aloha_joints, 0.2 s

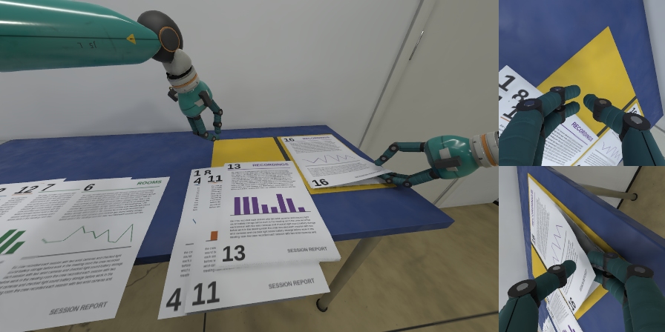R joints 75 77 -108 88 -138 -12 45, 548 -350 788, 60 45 -66, -53 -40 -75, 13, tips 0 -16 145, 12 15 146, -12 14 146. L joints 72 36 -54 70 -117 65 12, 644 99 844, 36 -24 -90, 77 -48 43, 3, tips 0 11 145, 12 -10 147, -12 -10 146. Torso joints 471. Base. Head 0 35. Camera 196 0 1039, 82 0 -57, 0 -100 0
[1.254, 0.621, -0.942, 1.214, -2.050, 1.143, 0.211, 0.03, 0.000, 0.011, 0.145, 0.012, -0.010, 0.147, -0.012, -0.010, 0.146, 1.309, 1.347, -1.888, 1.532, -2.415, -0.203, 0.778, 0.10, 0.000, -0.016, 0.145, 0.012, 0.015, 0.146, -0.012, 0.014, 0.146, 0.471, 0.000, 0.000, 0.000, 0.000, 0.611]

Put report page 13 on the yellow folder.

[1.254, 0.621, -0.942, 1.214, -2.051, 1.143, 0.212, 0.03, 0.000, 0.011, 0.145, 0.012, -0.010, 0.147, -0.012, -0.010, 0.147, 1.306, 1.354, -1.888, 1.536, -2.415, -0.206, 0.775, 0.11, 0.000, -0.016, 0.146, 0.012, 0.015, 0.147, -0.012, 0.014, 0.146, 0.471, 0.000, 0.000, 0.000, 0.001, 0.611]
